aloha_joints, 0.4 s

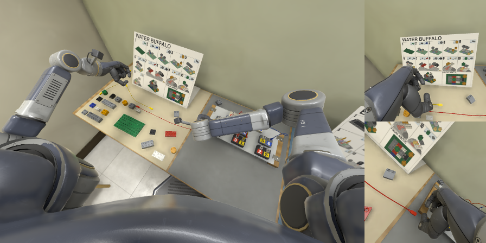R joints 19 72 -119 105 28 -84 119, 417 -55 53, 0 0 -100, 97 -25 0, 8, tips 17 31 107, 18 64 108, 6 43 74, -10 40 66, -21 39 60. L joints 72 69 -75 84 89 -60 13, 554 309 228, 0 -50 -86, -100 1 0, 12, tips 18 -28 106, 18 -67 108, 6 -43 74, -10 -40 66, -22 -39 59. Torso joints 587. Base. Camera 100 8 669, 49 5 -87, 9 -100 0
[1.248, 1.204, -1.310, 1.461, 1.556, -1.051, 0.230, 0.13, 0.018, -0.028, 0.106, 0.018, -0.067, 0.108, 0.006, -0.043, 0.074, -0.010, -0.040, 0.066, -0.022, -0.039, 0.059, 0.332, 1.259, -2.084, 1.834, 0.496, -1.471, 2.081, 0.08, 0.017, 0.031, 0.107, 0.018, 0.064, 0.108, 0.006, 0.043, 0.074, -0.010, 0.040, 0.066, -0.021, 0.039, 0.060, 0.587, 0.000, 0.000, 0.000]

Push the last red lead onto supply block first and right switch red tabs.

[1.248, 1.203, -1.310, 1.460, 1.556, -1.051, 0.229, 0.13, 0.018, -0.027, 0.106, 0.018, -0.067, 0.108, 0.006, -0.043, 0.075, -0.010, -0.040, 0.066, -0.021, -0.039, 0.059, 0.312, 1.237, -2.081, 1.800, 0.489, -1.470, 2.086, 0.08, 0.017, 0.030, 0.106, 0.017, 0.063, 0.107, 0.006, 0.043, 0.075, -0.010, 0.040, 0.066, -0.021, 0.039, 0.060, 0.587, 0.000, 0.000, 0.000]
